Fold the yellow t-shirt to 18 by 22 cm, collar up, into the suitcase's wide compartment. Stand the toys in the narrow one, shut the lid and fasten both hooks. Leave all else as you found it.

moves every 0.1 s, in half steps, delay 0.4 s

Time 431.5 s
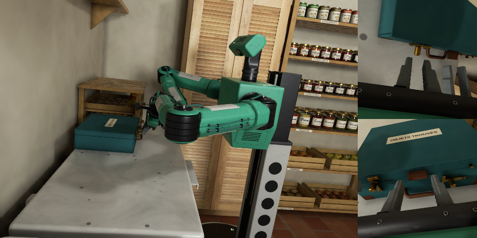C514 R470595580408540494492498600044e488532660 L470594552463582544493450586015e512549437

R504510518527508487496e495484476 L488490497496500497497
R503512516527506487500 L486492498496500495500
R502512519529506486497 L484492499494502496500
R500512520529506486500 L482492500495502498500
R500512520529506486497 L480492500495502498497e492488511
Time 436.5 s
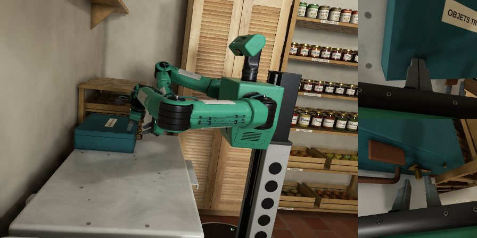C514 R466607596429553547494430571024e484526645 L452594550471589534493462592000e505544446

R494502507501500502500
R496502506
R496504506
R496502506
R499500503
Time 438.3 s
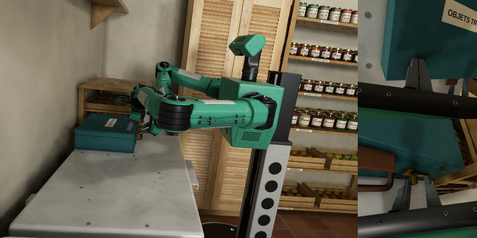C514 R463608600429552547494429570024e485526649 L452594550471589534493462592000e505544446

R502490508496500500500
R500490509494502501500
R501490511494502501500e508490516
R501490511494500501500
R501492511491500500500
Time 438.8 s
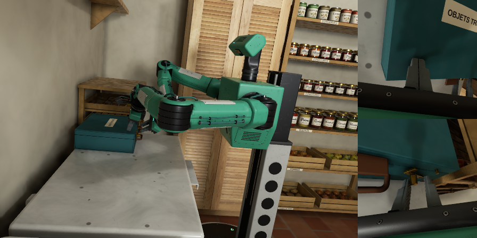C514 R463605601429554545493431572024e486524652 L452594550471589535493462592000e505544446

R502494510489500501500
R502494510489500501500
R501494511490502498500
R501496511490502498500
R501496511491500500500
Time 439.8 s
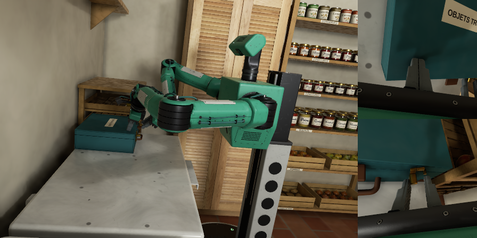C514 R463602605430562536493445583024e492522666 L452594550471589535493462592000e505544446

R502500504498500501500
hold
hold
hold
R502500499 L502502499
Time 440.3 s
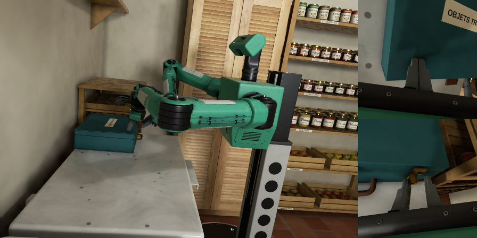C514 R463601607431565532493450586024e495522671 L452594550471589535493462592000e505544446

R504500494 L502498499499500498506
R511494490 L504490498
R519486489e496490486 L505478496500500500508
R531474486e497482479 L510460493
R534466484500500500516 L517450490500500500519
R531466490 L523452487
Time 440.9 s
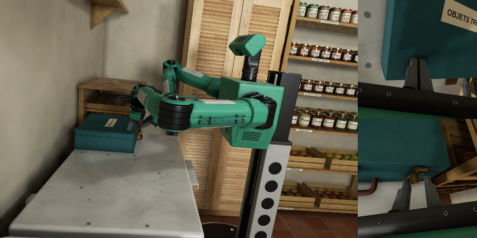C514 R463602606430565532493450586024e494523671 L452594550472590534493462592002e505544446

R523468498500500500535 L524458485498500501524
R516468506 L526462481
R514468511500500500521 L534464478500500500527
R514468516 L540466472
R514470520500502500521 L545470468500500500526e529482467
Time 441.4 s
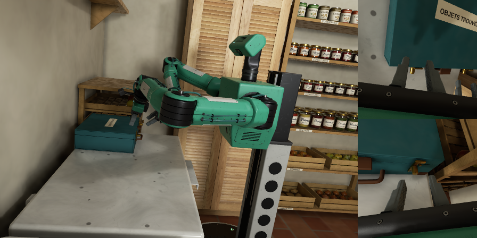C514 R470594603430565531493450586050e494518668 L456583548471589534493462592039e507540444

R512472525 L547476465
R510474531502500499509e529484533 L547480465500500500512
R506480528 L539488471
R507488519 L528494480
R502494510 L515496491
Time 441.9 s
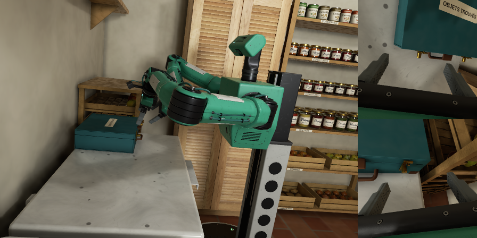C514 R474586607431565532493450586102e499514673 L466574540471589534493462592100e513535436

L505498497
hold
R503498501
hold
hold
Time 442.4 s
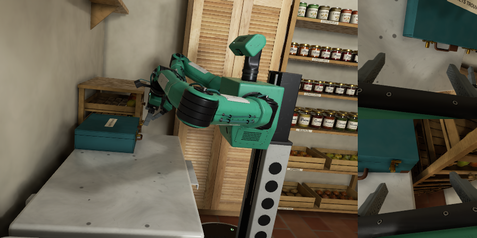C514 R475582613431565532493450586110e504511680 L473572534471589534493462592110e520534429

hold
hold
hold
hold
hold
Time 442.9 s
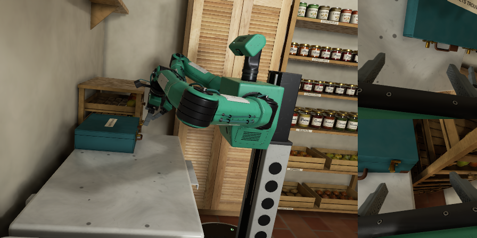C514 R475582613431565532493450586110e505511680 L473572534471589534493462592110e520534429

hold
hold
hold
hold
hold
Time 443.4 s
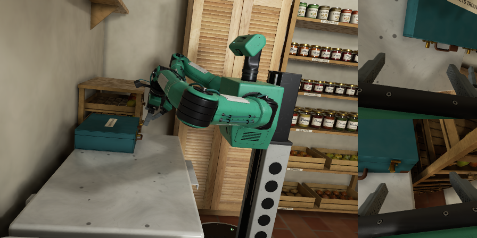C514 R475582613431565532493450586110e505511680 L473572534471589534493462592110e520534429

done
